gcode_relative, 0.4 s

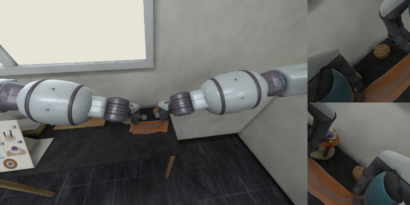R 553 -101 197, 0 -1 -100, 98 18 0, 0, tips 22 52 151, 29 72 154, 6 69 153. L 547 67 198, 1 0 -100, -99 15 -1, 0, tips 23 -50 152, 29 -71 154, 6 -68 153. Base. Head -5 42. Camera 159 -7 693, 74 -6 -67, -9 -100 0

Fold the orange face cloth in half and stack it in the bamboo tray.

T1 G91 G1 X19.3 Y6.8 Z42.7
T2 G91 G1 X20.3 Y5.4 Z43.3
